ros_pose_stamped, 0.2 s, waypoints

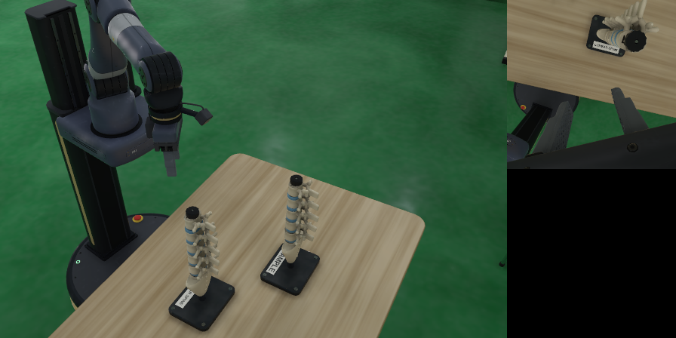R 563 -204 402, 0 0 -100, 63 -77 0, 50. Base. Camera 1244 -767 1089, -49 60 -63, 78 62 0
pose: {position: {x: 0.5628, y: -0.2044, z: 0.4018}, orientation: {x: -0.942, y: -0.337, z: 0.000, w: 0.001}}
gripper: {position: 0.0496}
base: {forward: 0.0000, left: 0.0000, turn_left: 0.000}

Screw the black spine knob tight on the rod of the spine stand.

finished: true
